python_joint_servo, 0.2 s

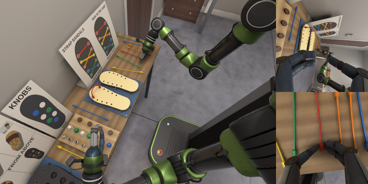R joints 22 5 107 45 -109 83, 511 -303 839, 23 -1 -97, -5 -100 0, 22, tips 0 -20 145, 12 18 146, -12 21 146. L joints 42 5 105 120 -98 112, 479 275 1050, 41 -87 -27, 5 -27 96, 27, tips 0 22 129, 12 -21 131, -12 -21 131. Torso joints 589. Base. Camera 304 363 1586, 16 -46 -87, -93 -37 3
right.servo_j([0.382, 0.094, 1.867, 0.781, -1.900, 1.446])
right.gripper.move(0.022)
right.move_thumb(0.000, -0.020, 0.145)
right.move_index(0.012, 0.018, 0.146)
right.move_middle(-0.012, 0.021, 0.146)
left.servo_j([0.725, 0.082, 1.839, 2.090, -1.708, 1.952])
left.gripper.move(0.027)
left.move_thumb(0.000, 0.022, 0.129)
left.move_index(0.012, -0.021, 0.131)
left.move_middle(-0.012, -0.021, 0.131)
torso.move(0.589)
base.move(0.000, 0.000, 0.000)

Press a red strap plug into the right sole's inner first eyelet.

right.servo_j([0.380, 0.105, 1.871, 0.785, -1.908, 1.458])
right.gripper.move(0.024)
right.move_middle(-0.012, 0.025, 0.148)
left.move_thumb(0.000, 0.023, 0.129)
left.move_index(0.012, -0.022, 0.131)
